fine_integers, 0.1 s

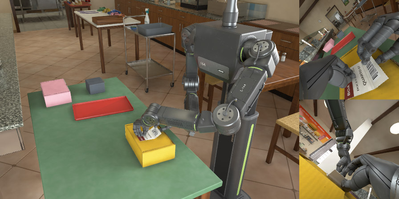R 387 -65 109, 89 -21 -41, 40 -9 91, 20, tips 13 22 105, 20 54 105, 5 54 105, -8 34 55, -18 33 50. L 455 -78 91, 0 -6 -100, 0 100 -6, 0, tips 11 -39 101, 19 -38 104, 3 -40 104, -11 -42 102, -23 -44 92. Base. Camera 965 786 796, -47 -75 -46, -84 53 0
38667,-6470,10895,16433,13010,8432,1967,1304,2190,10497,2003,5426,10534,547,5409,10525,-837,3392,5524,-1820,3317,4950,45500,-7841,9063,-65,31400,-961,0,1135,-3937,10082,1948,-3814,10413,265,-3954,10366,-1053,-4247,10240,-2344,-4404,9197,0,0,0

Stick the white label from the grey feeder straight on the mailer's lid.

36942,-6015,10928,16433,13014,8431,1807,1295,2365,10381,2001,5433,10533,543,5371,10551,-842,3335,5543,-1733,3319,5032,45578,-7673,8680,-76,31414,-916,0,1035,-3737,10082,2074,-4170,10582,254,-4304,10571,-1053,-4241,10241,-2329,-4466,9192,1,-12,0
